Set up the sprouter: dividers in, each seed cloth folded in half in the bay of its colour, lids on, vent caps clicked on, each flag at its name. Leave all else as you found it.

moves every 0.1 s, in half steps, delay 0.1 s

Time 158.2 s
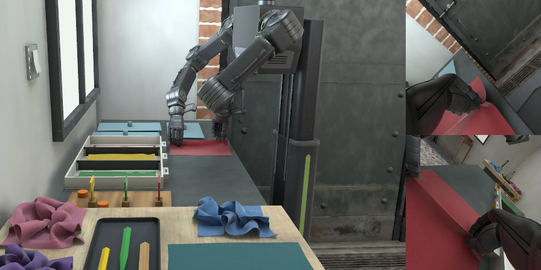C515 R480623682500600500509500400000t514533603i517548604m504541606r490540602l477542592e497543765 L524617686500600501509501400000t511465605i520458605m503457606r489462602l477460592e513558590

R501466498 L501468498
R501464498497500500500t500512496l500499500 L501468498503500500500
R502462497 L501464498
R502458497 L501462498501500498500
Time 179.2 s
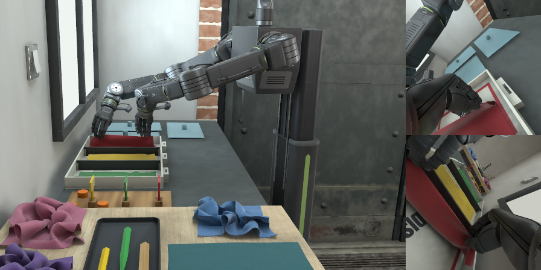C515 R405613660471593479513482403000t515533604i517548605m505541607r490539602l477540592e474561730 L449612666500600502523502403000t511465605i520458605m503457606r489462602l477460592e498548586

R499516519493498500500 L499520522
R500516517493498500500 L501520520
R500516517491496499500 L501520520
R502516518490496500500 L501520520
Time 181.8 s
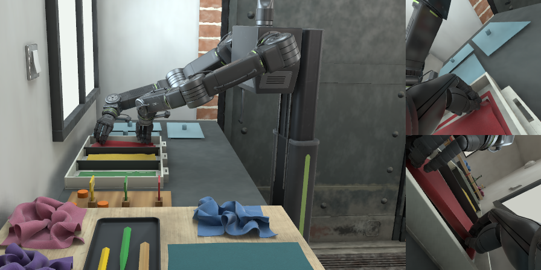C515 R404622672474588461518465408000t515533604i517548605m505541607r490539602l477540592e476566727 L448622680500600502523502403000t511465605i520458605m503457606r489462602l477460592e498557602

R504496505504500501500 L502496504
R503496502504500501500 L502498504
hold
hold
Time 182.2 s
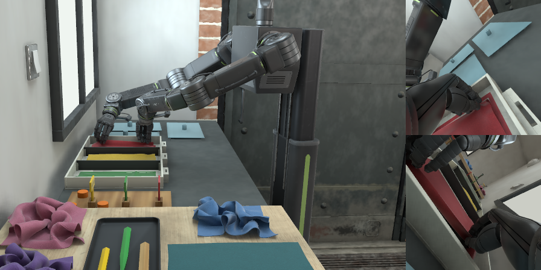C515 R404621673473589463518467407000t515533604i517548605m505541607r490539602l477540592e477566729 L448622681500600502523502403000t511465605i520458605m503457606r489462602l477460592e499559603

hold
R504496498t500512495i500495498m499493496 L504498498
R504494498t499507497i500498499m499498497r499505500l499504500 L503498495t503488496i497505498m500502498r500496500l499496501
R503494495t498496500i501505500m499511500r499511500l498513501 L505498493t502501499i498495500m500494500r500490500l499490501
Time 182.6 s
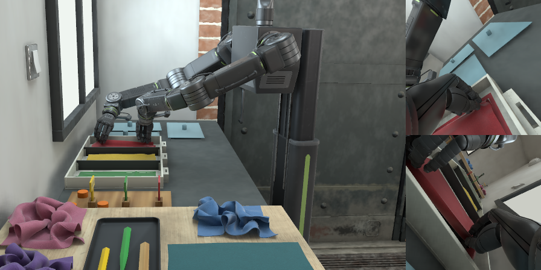C515 R404621673473589464518468407000t515533604i517548605m504541606r490539602l477540592e477566729 L448622681499600502523502403000t511465605i520458605m503457606r489461602l477460592e499559603

R505494493t498488501i501510501m500515500r499518500l499521500 L505496493t502510499i499488500m500489499r500483502l499483501
R503494492t498485502i500510501m500513500r500513500l500514500 L503496495t503512499i499488499m501490499r500488500l501488499
R505494493t499490501m500510499r501509500l501506499 L503496495t502512500i499490500r500493500
Ri500502500m500505499r501505500l501503499 Lt500505500i499496500r500498499l501498499
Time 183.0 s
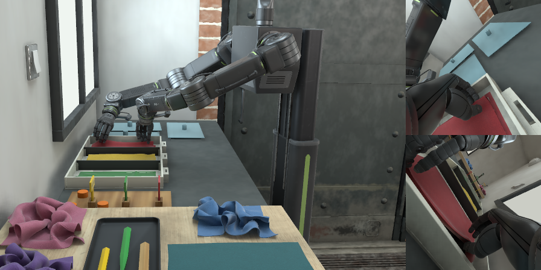C515 R404621672473589464518468407022t512522605i518558605m504555606r489555602l476558592e477566729 L448621680499600502523502403013t513473604i518447605m503448604r489446603l476445592e499559602

Lm500497501
Li500501500
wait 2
R503492502 L503492500
R505484503 L502484501
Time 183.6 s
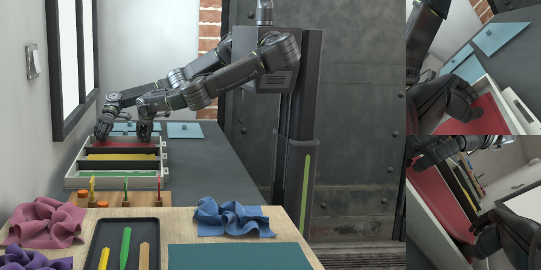C515 R404620672473589464518468407026t512520605i518558605m504559605r490559602l476561592e477566729 L448621680499600502523502403018t513476604i517445605m504446605r489445602l477444592e499559602

R504476508 L502476501m500498501
R506470509 L503472502m500500501
R505466511e500486524 L504468501m500501500
R506464512501502498500 L506464499
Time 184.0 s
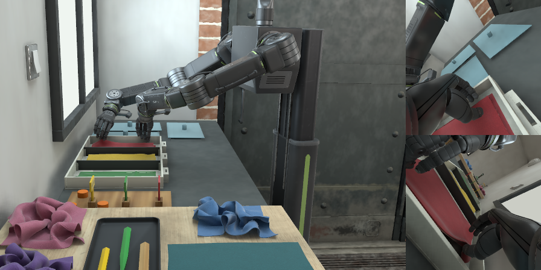C515 R405617673473589464518468407026t512520605i518558605m504559605r490559602l476561592e477565732 L448618680499600502523502403019t513476604i517445605m504444606r489445602l477444592e498557601

R511462513504502498500 L508460496
R514458515510504497500 L513456492
R517456517512504496500 L517454490
R517456517512504496500 L518454488
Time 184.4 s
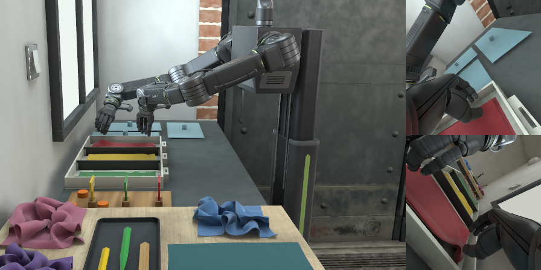C515 R406611675473590467516470406026t512520605i518558605m504559605r490559602l476561592e478563739 L449612680499600502523502403019t513476604i517445605m504445606r489445602l477444592e497555598

R515464513510502497500 L516462487
R511474508508502499500 L514472490e496482485
R507484505 L509484494
hold
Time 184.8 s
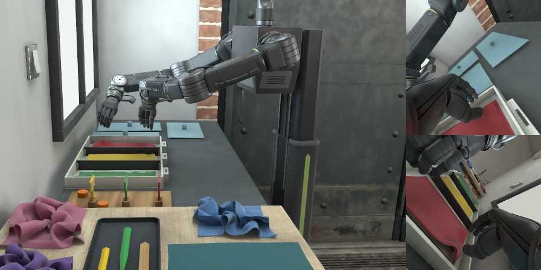C515 R408606678474593473514476404026t512520605i518558605m504559605r490559602l476561592e479559744 L451606678499600502523502403019t513476604i517445605m504445605r489445602l477444592e497551594

hold
R504498498
hold
hold
R502502494502500501500t500505500i500495500m500495500r500495500l500495500 L507498493
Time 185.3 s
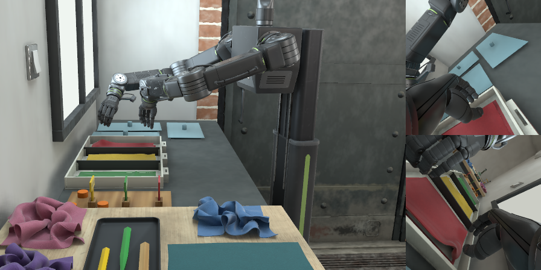C515 R408605678474593474513477404026t512520605i518558605m504559605r490559602l476561592e479558745 L452605678499600502523502403019t513476604i517445605m504445605r489445602l477444592e496550593

R500504490503502502500 L513496485500498500500
R497508483505502503500t500502500i500499500m500501500 L520496472500496500500
R496512478508504506500t501507498i500498499m500500499 L527494462500496500500
R494518471510506507500t500501500i500499500m500499500 L535494451500496500500
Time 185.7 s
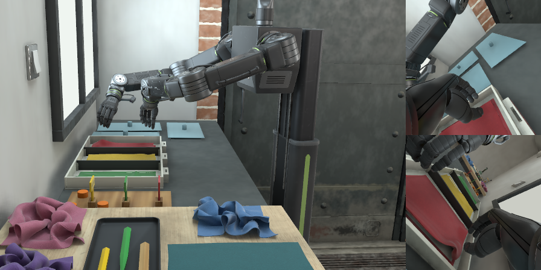C515 R407606677473593476513479403019t512524605i518555605m504556605r490554602l476556592e478559744 L454605676499600502524502403019t513476604i517445605m504445605r489445602l477444592e497550591

R491522467513506509500t500504499i500497500 L542494441498494499500
R489526463514508512500t501508498i500495499m500497500 L550492430498492499500
R489528460514508512500t501513496i500493498m500496499 L554492423498492499500
R491530464512508511500t500496501i500502500m500500501 L559492417498492499500e544488414
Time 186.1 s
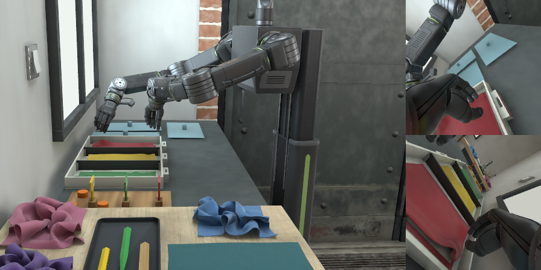C515 R405610672468593484510487401009t513531603i518550604m504553605r490554602l476556592e477559740 L460604666499600501528501404019t513476604i517445605m504445605r489445602l477444592e501550580

R492532473510506507500 L560492415500492497500e548486414
R496532485508504506500m500502501 L560492412500490497500e556484414
R497530493 L556492410500490497500
R498528499503502502500 L555494409500490497500
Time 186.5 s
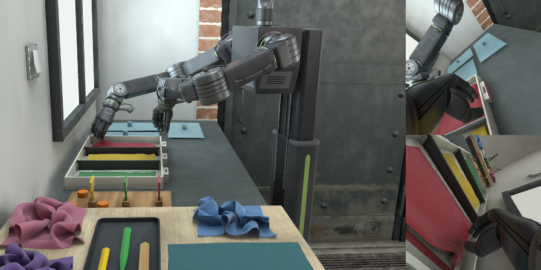C515 R403616668463593490507492401015t513526604i518553605m504554606r490554602l476556592e476561736 L470602651499600501533501406019t513476604i517445605m504445605r489445602l477444592e509548565

R500526503 L551494407500490497500
R500524503 L548496404501490496500
R500522503 L544496404501490496500
R498518506 L541498404499490494500
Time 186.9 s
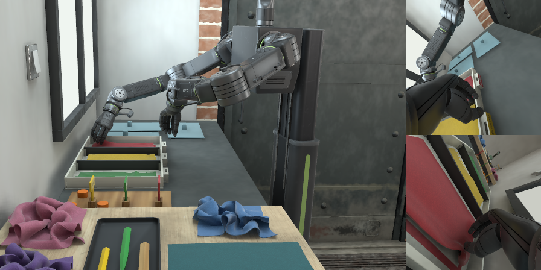C515 R403621668463593491507493400016t513525604i518554605m504554606r490554602l476556592e476562733 L478601636500600501538501408019t513476604i517445605m504445605r489445602l477444592e521545552

R497512510 L538498402499490494500
R498508513 L536500401501490496500
R501504513 L534500399501488496500
R501502513 L533500401501488496500e585470462
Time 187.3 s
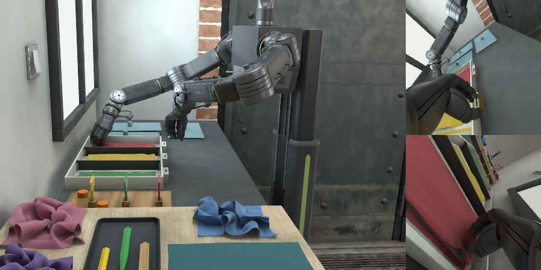C515 R402623670463592491507493400016t513525604i518554605m504554606r490554602l476556592e476564732 L484601619502600502544501410019t513476604i517445605m504445605r489445602l477444592e536542542

R501502513 L533500401502488494500e581466469
R500502514 L530500402502490494500e579472475
R499502512 L531500404501490496500e578474479
L528498412501490496500
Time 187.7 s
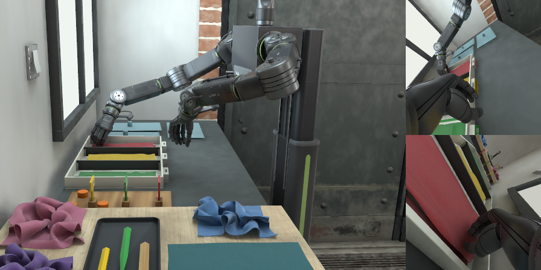C515 R402624672463592491507493400016t513525604i518554605m504554606r490554602l476556592e476564733 L489601602505600503550500413019t513476604i517445605m504445605r489445602l477444592e551537536

L527498421502490497500
L522498435502492497500
L518500447501494498500
L513500460500496497500
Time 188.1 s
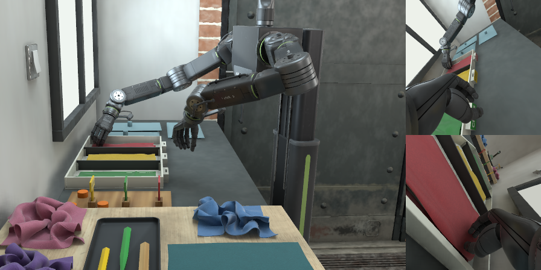C515 R402624672463592492506494400016t513525604i518554605m504554606r490554602l476556592e476564733 L493601589506600505555501416019t513476604i517445605m504445605r489445602l477444592e562534534

L510500473498496499500
hold
hold
L503498500500500500500
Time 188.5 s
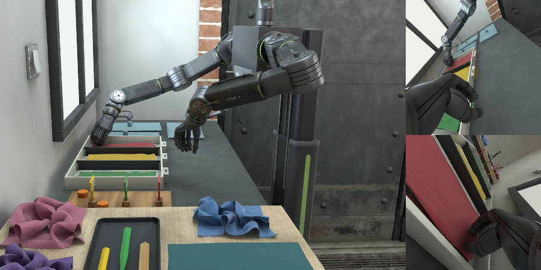C515 R402624672463592492506494400016t513525604i518554605m504554606r490554602l476556592e476564733 L495601584507600505556500417019t513476604i517445605m504445605r489445602l477444592e566532534

hold
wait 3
R502498504
L500500503
R501500506 L499500504
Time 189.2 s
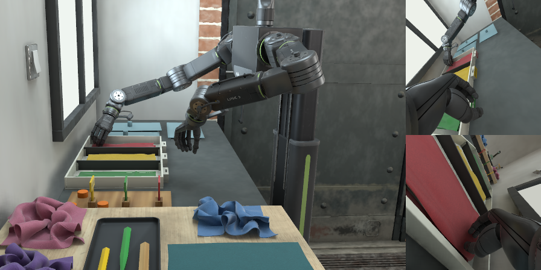C515 R402624672463592492506494400016t513525604i518554605m504554606r490554602l476556592e476564733 L495601584507600505556500417019t513476604i517445605m504445605r489445602l477444592e567532534

R500500503
hold
L502498501
hold
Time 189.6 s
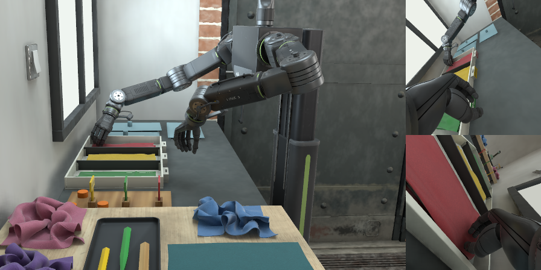C515 R401624672463592492506494400016t513525604i518554605m504554606r490554602l476556592e477564733 L494601585507600505556500417019t513476604i517445605m504445605r489445602l477444592e566532534

hold
R503490502t500494500i500506500m500506499r500506500l501506500e495490507
R503480502t500488500i500512500m500511499r500510500l500511500e495486511
R505470503t500486500i500513500m500513500r500510500l500511500
R508462503501502498500r500509500l500508500
R512456511502506497500t500495500l500505500
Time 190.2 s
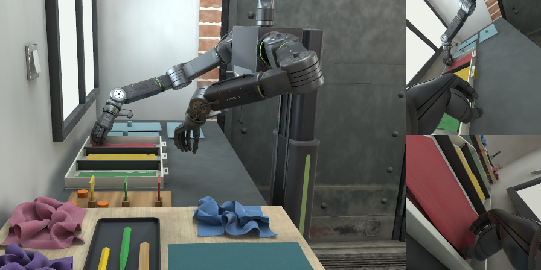C515 R402621673463592492506494400036t513515604i518564605m503564605r490563602l476565592e476562735 L494601585507600505556500417019t513476604i517445605m504445605r489445602l477444592e566532534

R517452514501512491500
R518452523501516488500
R520456527500520486500
R521460532500522486500
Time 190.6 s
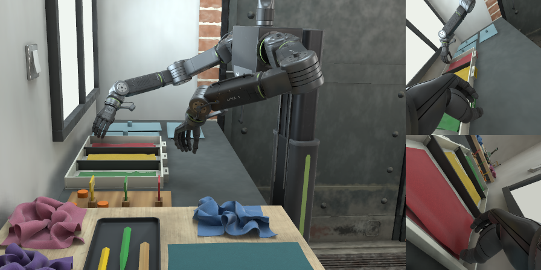C515 R404614675466594495501495400045t513510604i518568605m503568605r490568602l476570592e476558741 L494601585507600505556500417019t513476604i517445605m504445605r489445602l477444592e566532534

R523468536502524484500
R523474541503526485500
R522482545503528485500
R520486548500528486500
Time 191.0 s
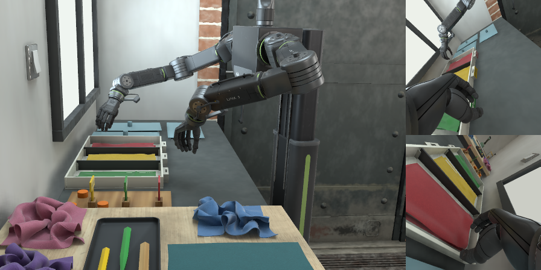C515 R408608681474596500486496401045t513510604i518568605m503568605r490568602l476570592e478554748 L494601585507600505556500417019t513476604i517445605m504445605r489445602l477444592e566532534

R520488548500528486500
R518490544500524486500
R516492536501522488500
R512494528501516491500
